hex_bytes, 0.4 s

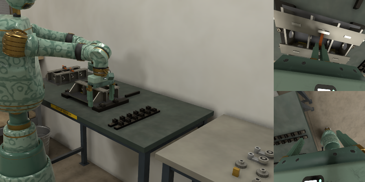R -143 461 1221, 0 100 0, -68 0 -73, 110. L -233 537 1754, 0 100 1, 74 1 -67, 7. Base. Camera 650, 1 32 95, 100 -3 0

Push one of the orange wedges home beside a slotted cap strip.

800800800800800800000879808806800800800FFF800800800
